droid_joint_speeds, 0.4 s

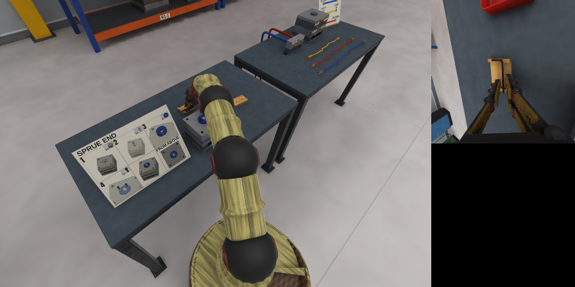R joints 37 53 30 40 28 34 -143, 793 -482 45, 50 -4 -87, -86 7 -50, 13. Torso joints 244. Camera 30 128 909, 41 -46 -79, -75 -66 0

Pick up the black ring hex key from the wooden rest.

[-0.01, 0.11, -0.04, -0.08, -0.01, 0.00, 0.02, 0.90, 0.000]
